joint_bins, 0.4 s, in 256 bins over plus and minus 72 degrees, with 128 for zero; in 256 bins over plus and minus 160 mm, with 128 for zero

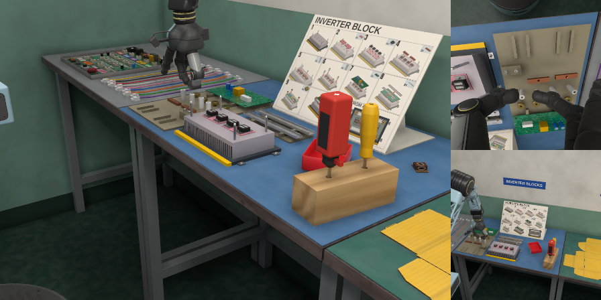R joints 32 33 33 114 -26 36 -59, 666 -53 88, 7 3 -100, 24 97 5, 22, tips 0 -24 158, 30 125 157, 0 21 160, -30 125 157. Torso joints 460. Base. Camera -87 -1140 457, 58 71 -40, 78 -63 0

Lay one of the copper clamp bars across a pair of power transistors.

105 125 111 127 139 124 186 37 128 128 128 128 128 128 128 128 128 128 128 128 129 128 128 128
